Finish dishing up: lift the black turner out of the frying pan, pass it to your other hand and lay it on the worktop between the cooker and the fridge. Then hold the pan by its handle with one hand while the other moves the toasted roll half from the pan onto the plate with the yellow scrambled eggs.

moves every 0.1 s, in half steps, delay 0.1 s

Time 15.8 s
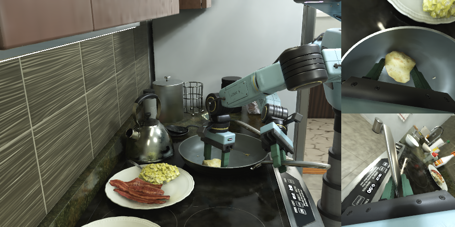C517 R574609466485543411435428476019e595572588 L531624502492600494445500584069e578535453

hold
L500502500500500500490
L500502500500500500490
L500502500500500500490
L499502498499500498497
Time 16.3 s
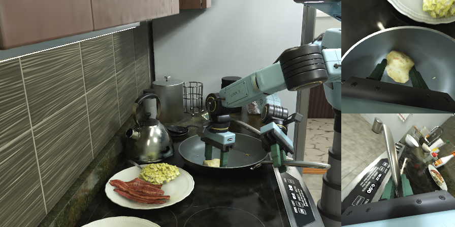C517 R574609466484543411435428477019e595572588 L530624502492600495445500584059e578535453

hold
hold
L500496500
L500480500
L500460500
L500438500
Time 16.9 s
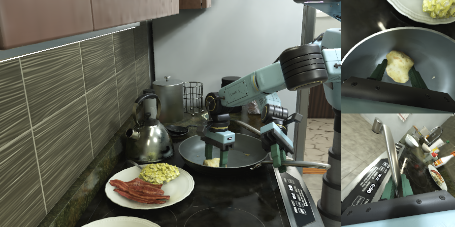C517 R574609466484543411435428477019e595572588 L531622502493600494445501584057e578534453

L499428502
L501440502e509464495
L500460500e507476496
L500480500e503492497
L500494500500500500500e501500498
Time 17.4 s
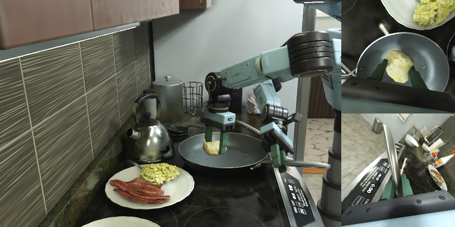C517 R574609466484543411435428477019e595572588 L531607502492600494445500584057e580527450

Le500500500
hold
L495500497
L481500482500506500500
L466500466499510498500
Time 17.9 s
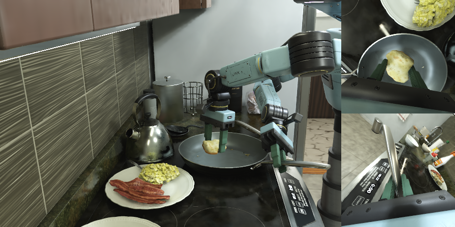C517 R574609466484542411435428477019e595573588 L530606501492600494446500584057e580527450

L450498451499514498500
L437498442499518498500
L431498436501518496500
L433498435501518496500e488512518
L433498437499520498500e484514525
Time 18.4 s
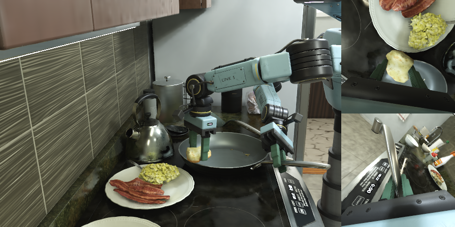C517 R573609466484542411435428477019e595573588 L514605486495600496459501591057e580531450

L433498437498520499500
L436506440499518498500
L442516447499516498500
L463536462498510499500
L481554482
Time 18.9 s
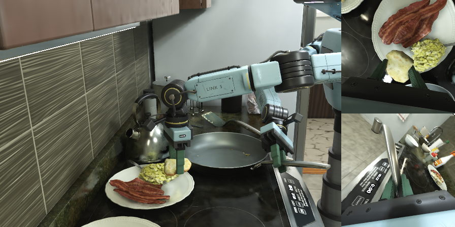C517 R573609466484542411435427477019e595573588 L498608471497600497474502597057e574539461

L492554494498502501500
L498544499
L499532498
L499524498
L500512500
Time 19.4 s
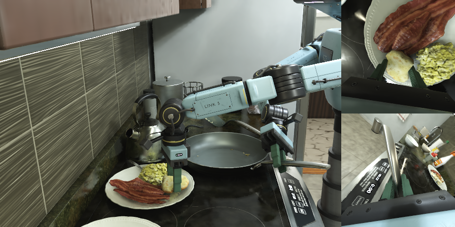C517 R573609466484542411435428477019e595573588 L497620469497600496476503597057e572549468

hold
hold
hold
hold
L500500500500500500521
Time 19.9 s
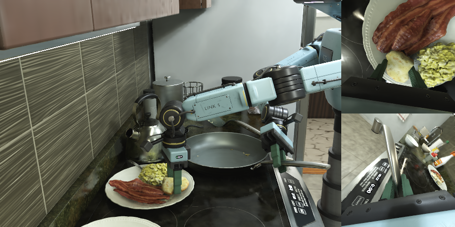C517 R573609466484542411435428477019e595573588 L497621470497600496476503597057e572550468

hold
hold
hold
R502500501501500498540 L500496500
R502500501501500498540 L500480500
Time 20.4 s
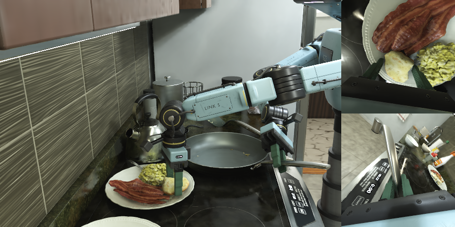C517 R573609466484542411435428477019e595573588 L497621470497600496476503597078e572549468

R502500499502498499540 L500460500
R500500500502498499528 L501448502
R502498506 L505440503502500499517e504456478
R503492520500500500500 L518434506e518446458
R507482535500500500530 L532434510e523442448
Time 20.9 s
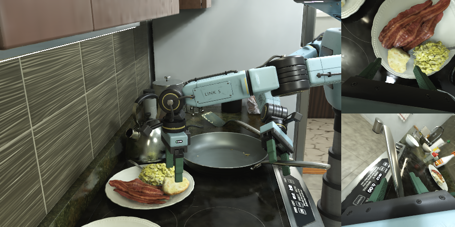C517 R574608467485543411435428476061e595571588 L497608470496600497476502597094e572542464

R511470555 L540442512
R511458565 L539448512
R510454560 L529462509
R508456545e490480548 L518476506
R506466529e492480533 L509490502
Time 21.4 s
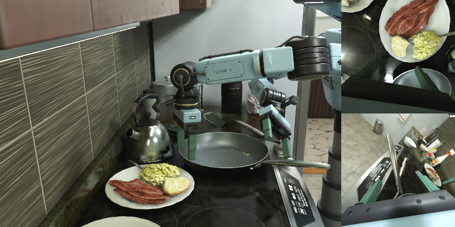C517 R576598482485543411435428476091e592572604 L507594472497600496476503597095e579530452

R503478518e495486520
R500490508e498494509
R501498502e501502504
Re500502500
R500500500
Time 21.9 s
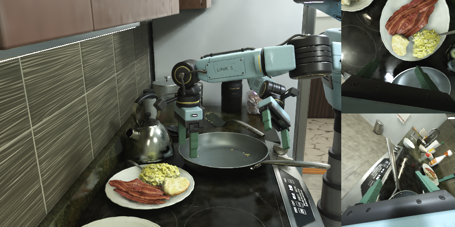C517 R577594485485543411434428476091e591569609 L507593473497600496476503597095e580529451

hold
hold
hold
hold
hold
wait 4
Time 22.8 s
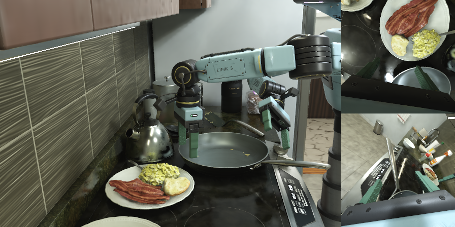C517 R577594485485543411434428476091e590569609 L507593473497600496476503597095e580529451

hold
hold
hold
hold
hold
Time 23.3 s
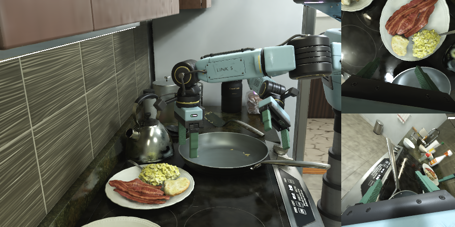C517 R577594485485543411434428476091e590569609 L507593473497600496476503597095e580529451

done
